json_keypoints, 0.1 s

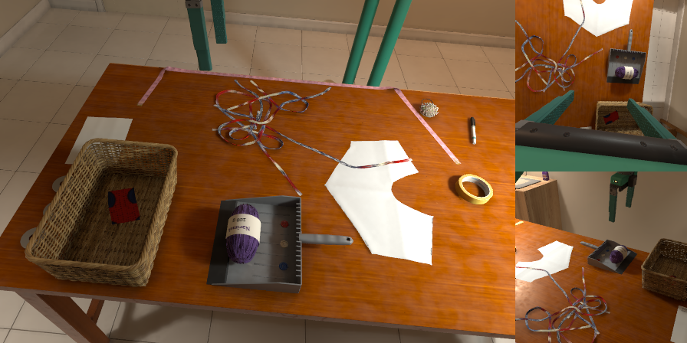R 590 204 401, 1 18 -98, 76 64 13, 128. Camera 973 759 799, -45 -47 -76, -76 65 5
{"arm": {"points": [588.4, 181.9, 519.4, 533.7, 156.5, 392.0, 645.8, 251.3, 411.0]}}

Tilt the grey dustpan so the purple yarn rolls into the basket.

{"arm": {"points": [583.8, 190.4, 517.4, 530.1, 164.5, 389.6, 642.0, 259.3, 409.1]}}
